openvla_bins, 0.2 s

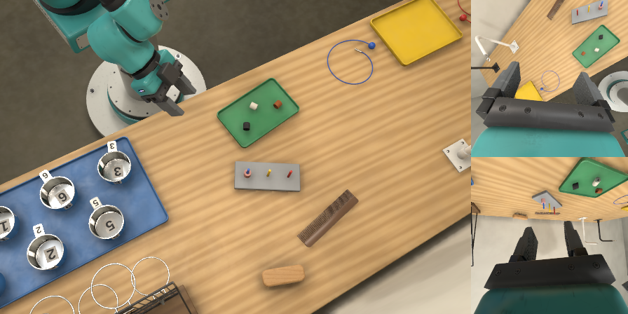R -117 -121 922, 57 56 60, 39 -83 40, 49. L 196 -342 819, 18 84 50, -89 -8 46, 94. Camera 998, 7 -35 -93

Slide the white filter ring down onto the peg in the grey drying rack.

152 119 155 128 127 130 132 128 128 128 128 128 128 255
